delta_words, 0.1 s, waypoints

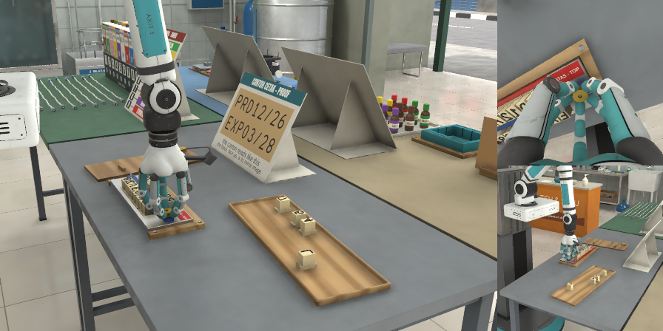R -177 487 1076, 0 100 0, -81 0 -58, 23, tips 0 -19 146, 18 -7 148, 11 16 147, -12 16 146, -19 -6 147. Base. Camera 530, 0 34 94, 100 0 0

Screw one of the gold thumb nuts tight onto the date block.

R up 1 ccw 15 open 1t500499499i499499499m501501499r500499499l500500499
